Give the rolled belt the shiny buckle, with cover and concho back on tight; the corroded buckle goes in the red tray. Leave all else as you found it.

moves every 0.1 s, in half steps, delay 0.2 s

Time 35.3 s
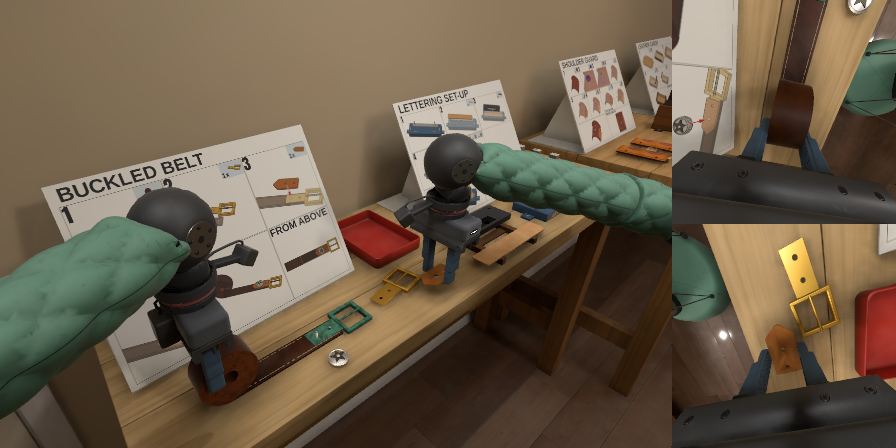C530 R546614393500600499438500579038e666600398 L455607334499600500561500421037e404562219

R500510498e507464507
R500502498e505476505
Re501484504
hold
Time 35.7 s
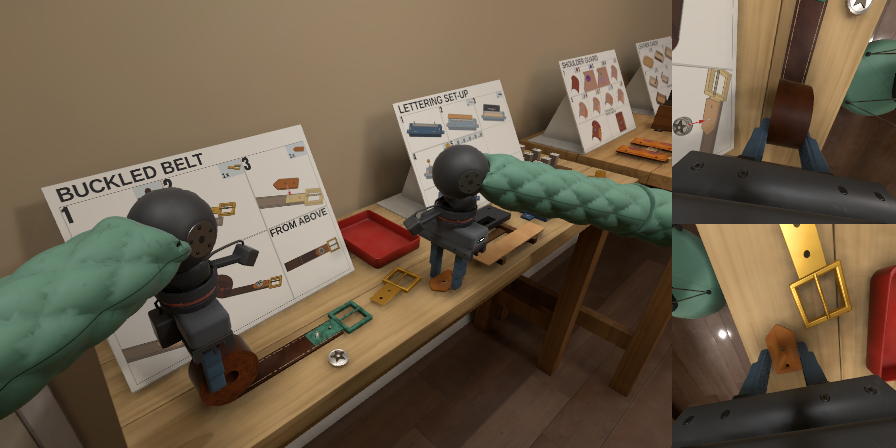C530 R547619394501600500438501579038e668596397 L455607334500600500561500421037e404562219

hold
hold
R502496498500500500513
hold
hold
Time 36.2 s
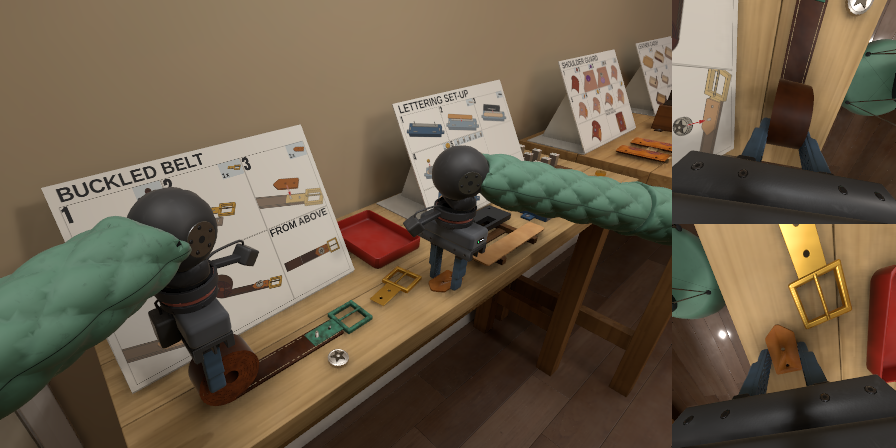C530 R547619394500600500438500579038e669595397 L455607334499600500561500421037e404562219

hold
R497490496e498472511
R493474493e494444520
R477466484e480406534
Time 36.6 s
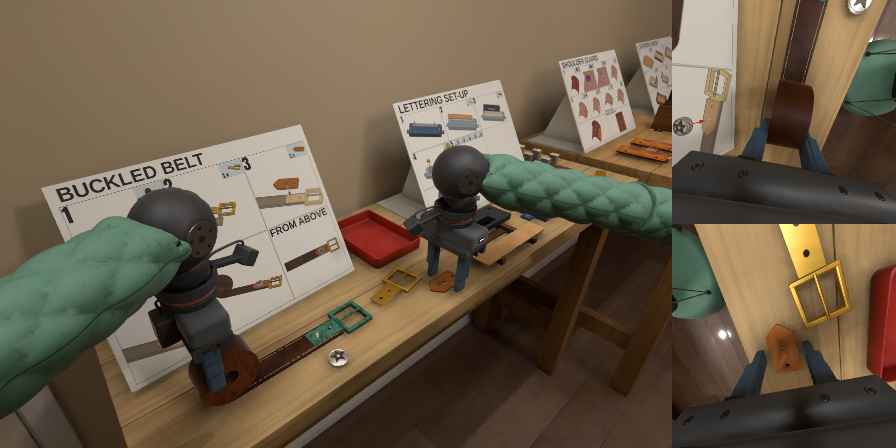C530 R547619394500600500438501579051e669595397 L455607334499600500561500421037e404562219

R450468471
R436478464500500500520
R436486464
R443494466e429336532
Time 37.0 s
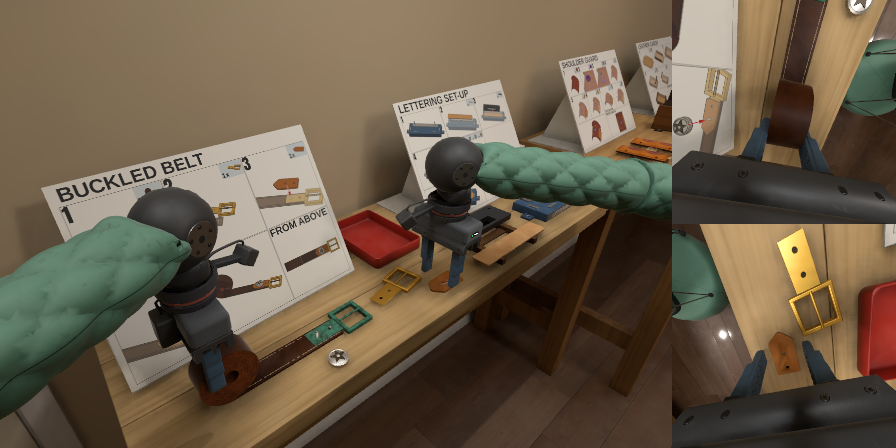C530 R540614391501600500438501579051e662569406 L455607334499600500562500421037e404562219

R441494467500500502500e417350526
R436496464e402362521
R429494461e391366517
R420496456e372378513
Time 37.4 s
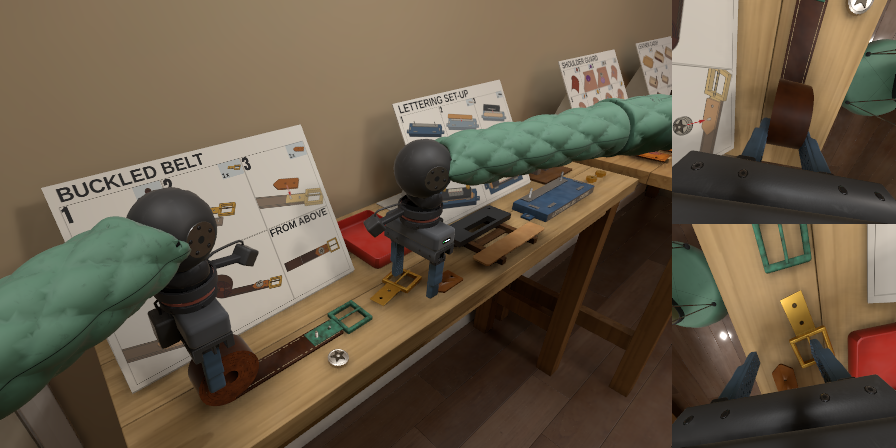C530 R528613384501600500438500579071e647538412 L455607334499600500561500421037e404562219

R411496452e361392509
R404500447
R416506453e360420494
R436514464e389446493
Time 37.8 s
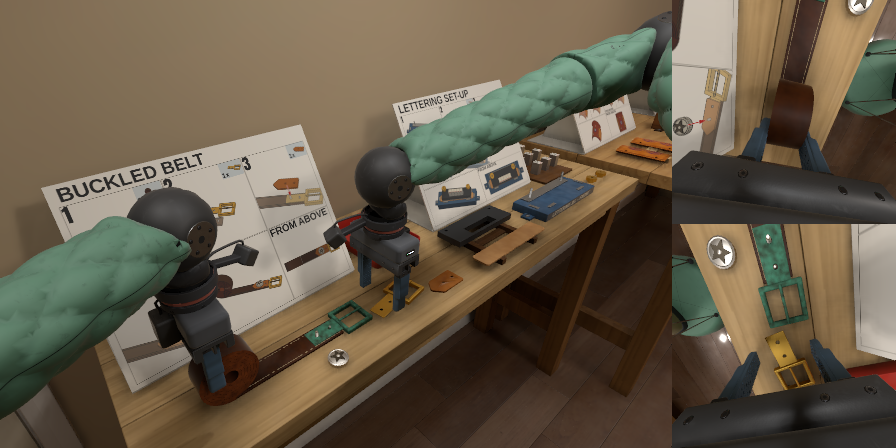C530 R511613375501600501438500579071e620514413 L455607334499600500561500421037e404562219

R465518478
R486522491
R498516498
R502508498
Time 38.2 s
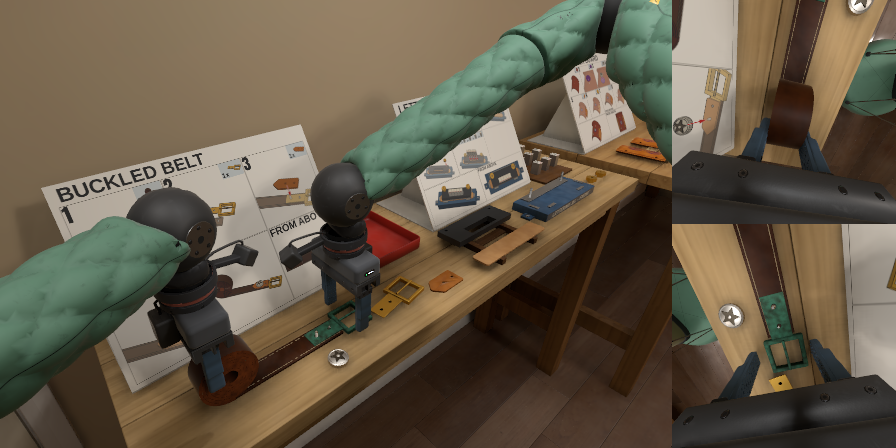C530 R500616369501600500438500579071e606507412 L455607334499600500561500421037e404562220

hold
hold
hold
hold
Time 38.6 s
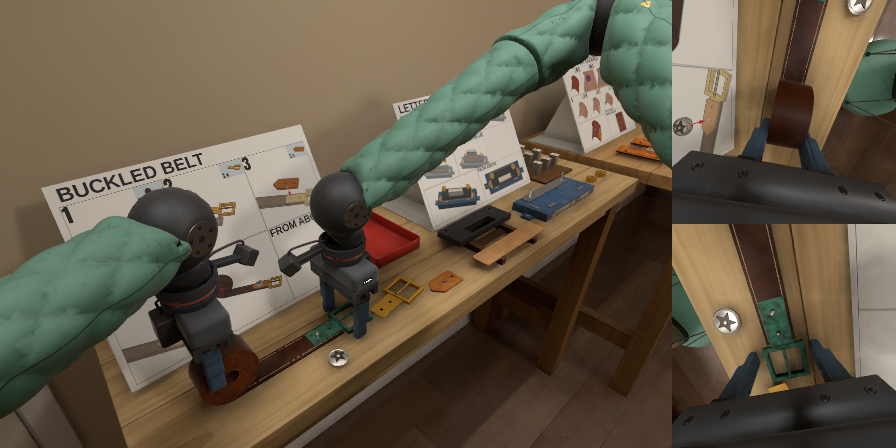C530 R499619369500600500438500579071e604508412 L455607334499600500561500421037e404562219

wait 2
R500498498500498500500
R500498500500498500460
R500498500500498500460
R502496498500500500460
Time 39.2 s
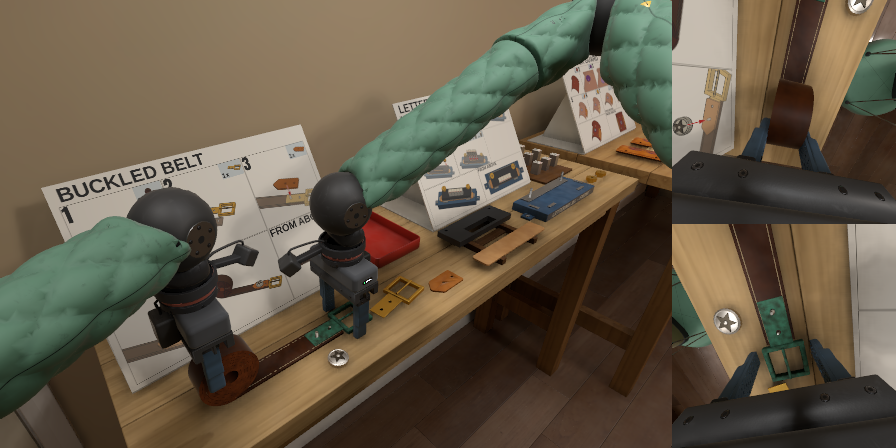C530 R499619369500600500438500578071e604508412 L455607334499600500561500421037e404562220

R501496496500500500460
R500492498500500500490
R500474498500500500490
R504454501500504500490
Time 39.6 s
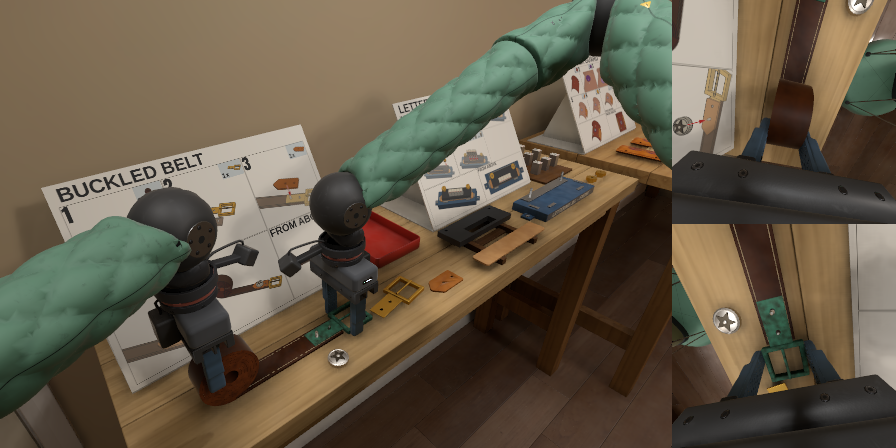C530 R499619369500600500437500578056e604508412 L455607334499600500561500421037e404562220

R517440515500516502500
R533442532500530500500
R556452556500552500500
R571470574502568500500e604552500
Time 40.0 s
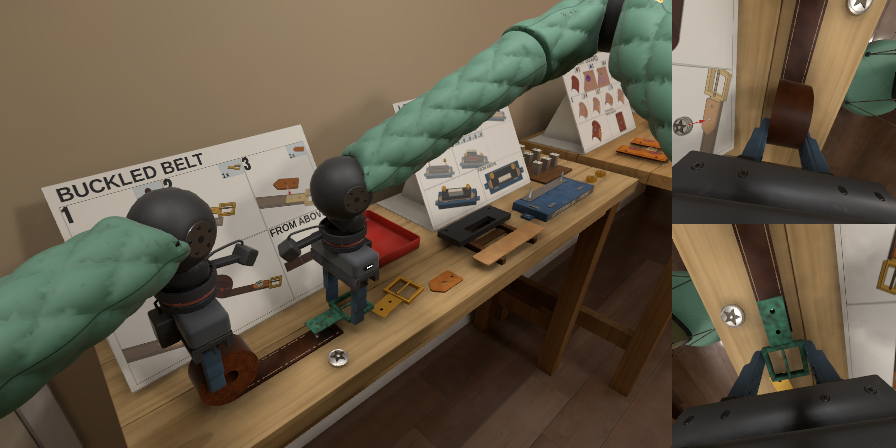C530 R501610372500600500443500582056e614507411 L455607334500600500561500421037e404562220

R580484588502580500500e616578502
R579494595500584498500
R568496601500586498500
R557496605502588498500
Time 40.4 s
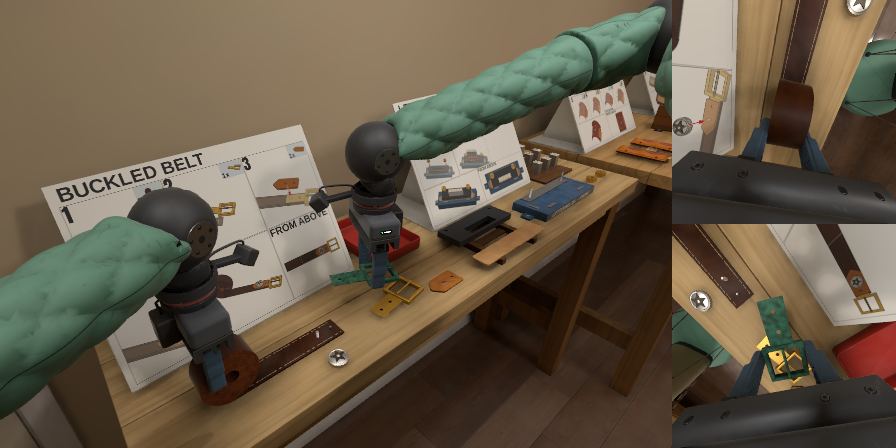C530 R513605385499600500482500598056e634518411 L455607334500600500561500421037e404562220

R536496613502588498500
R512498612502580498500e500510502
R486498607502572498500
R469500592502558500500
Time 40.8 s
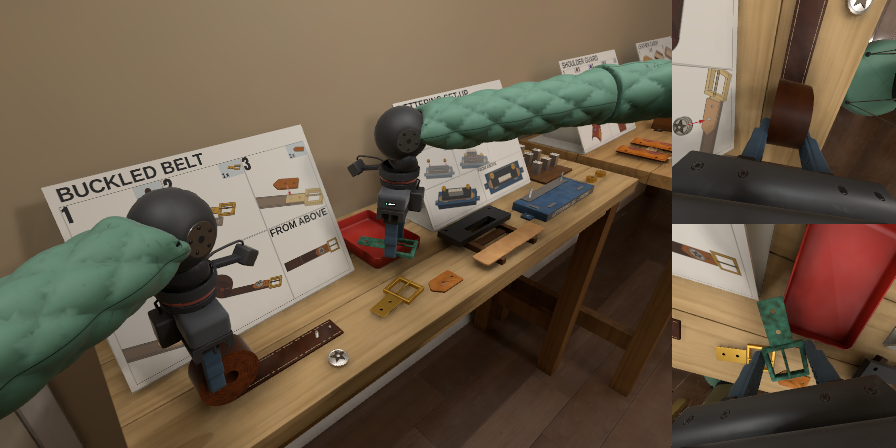C530 R525605410500600499548501588056e650536410 L455607334499600500562500421037e404562219

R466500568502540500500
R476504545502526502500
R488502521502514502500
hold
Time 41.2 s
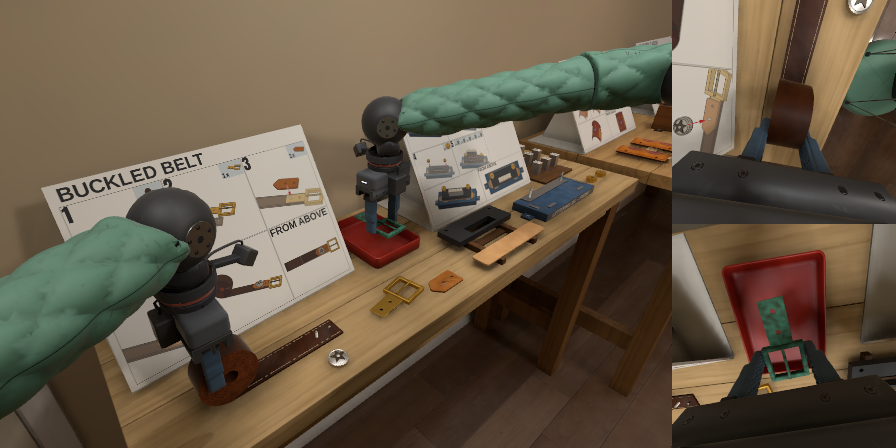C530 R519606427501600499577500564056e642526411 L455607334500600500561500421037e404562219

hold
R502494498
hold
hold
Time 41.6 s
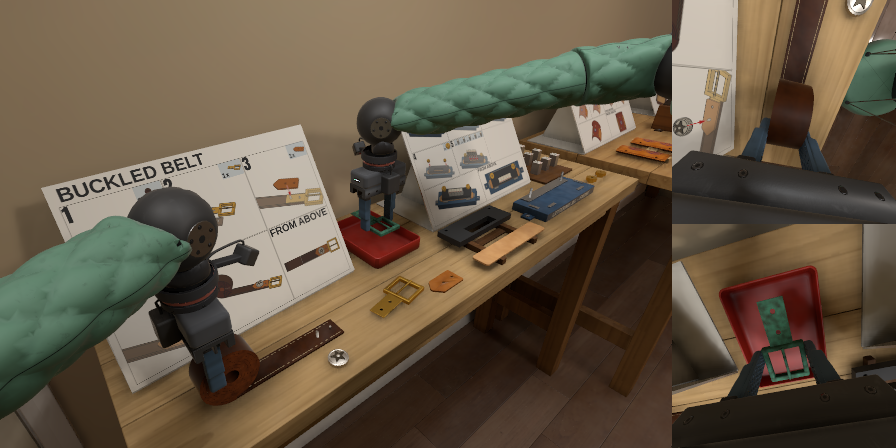C530 R518607429500600500579500561056e641526411 L455607334499600500561500421037e404562219

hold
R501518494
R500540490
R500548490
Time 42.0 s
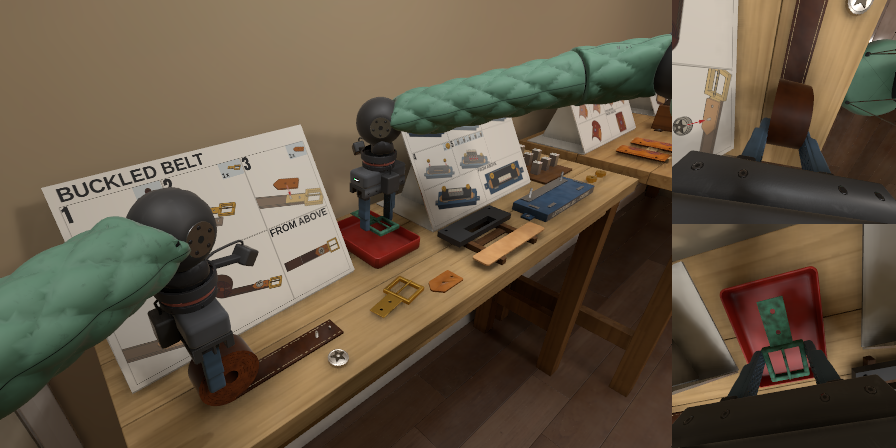C530 R518607429500600500579500561056e641526411 L455607334500600500561500421037e404562219

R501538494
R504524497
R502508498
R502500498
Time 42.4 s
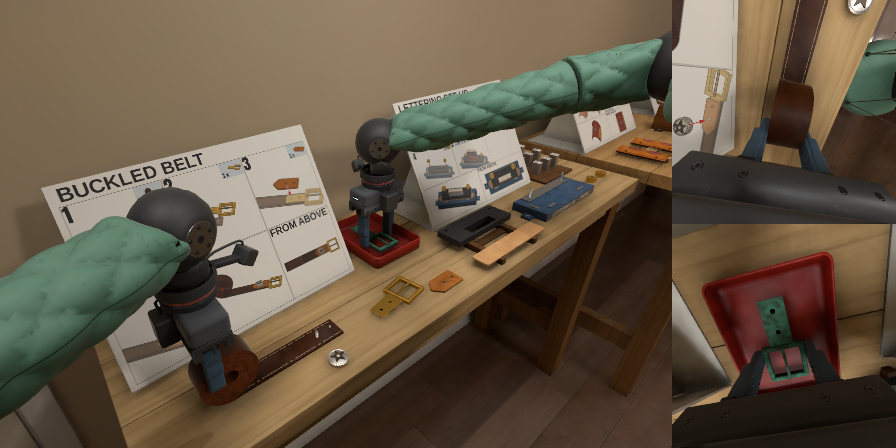C530 R518617428500600500579500561056e639526412 L455607334500600500561500421037e404562219

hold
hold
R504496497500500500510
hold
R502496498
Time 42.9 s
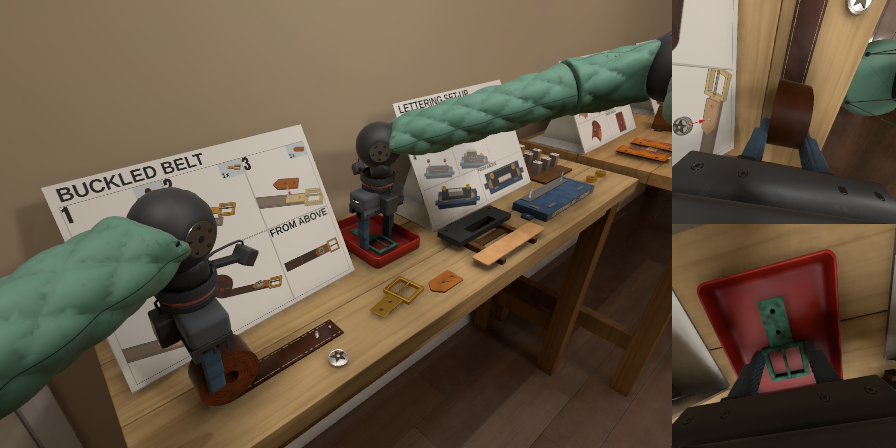C530 R518618428500600500579500561056e639527412 L455607334500600500561500421037e404562219

hold
R502484498
R502462498
R505446493500498500500
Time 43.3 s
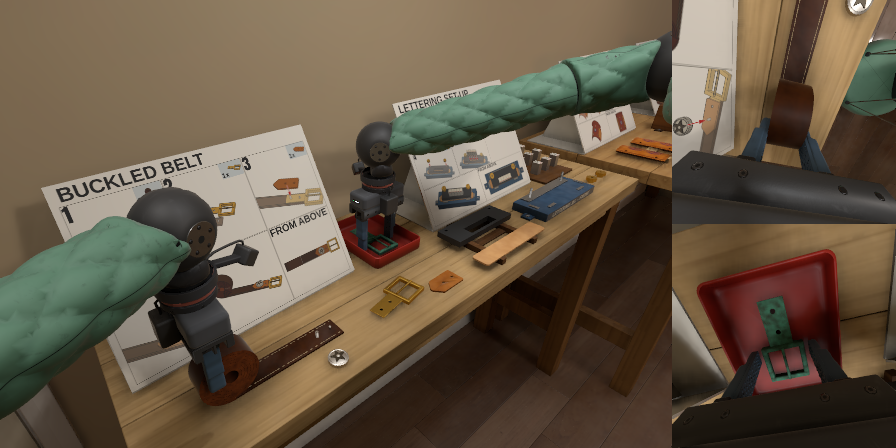C530 R518618428500600500579500561066e639527412 L455607334500600500561500421037e404562219

R507444482500494500500
R517458460500486500504
R526472434500474500500e524524497
R531486417500458500500e528538499
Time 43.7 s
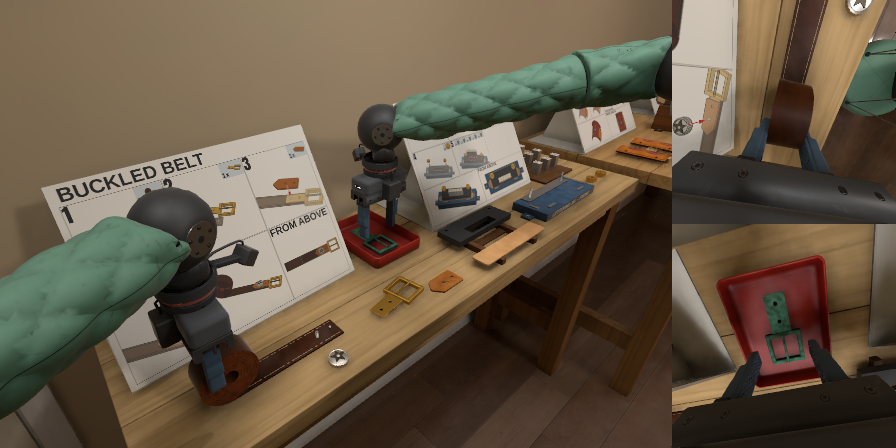C530 R519607425500600500576500565066e643527410 L455607334500600500561500421037e404562219

R529494409500438500500
R522498412500424498500
R514498424500414498500
R507496433500410500500
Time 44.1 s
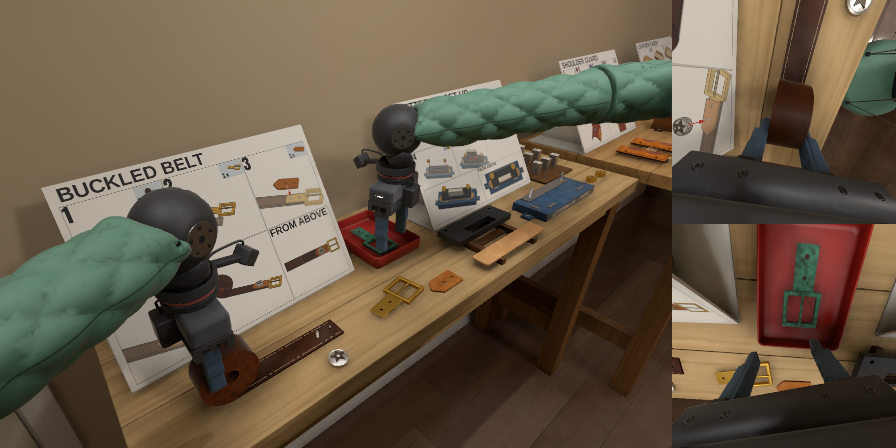C530 R524606410500600500551500586070e650535410 L455607334500600500561500421037e404562219

R505496440500410500500
R502498447500410500500e480484504
R500498447500408498500e479480506
R499502451500412500500e476480505
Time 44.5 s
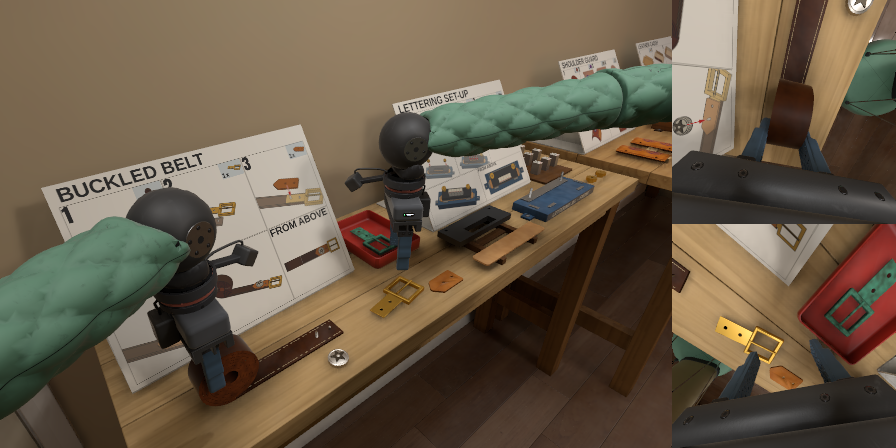C530 R525606397500600500490500599070e651536410 L455607334500600500561500421037e404562219

R498506458500422500500e476478505
R499512465500438500500
R500518478500458500500
R502516487498476500500
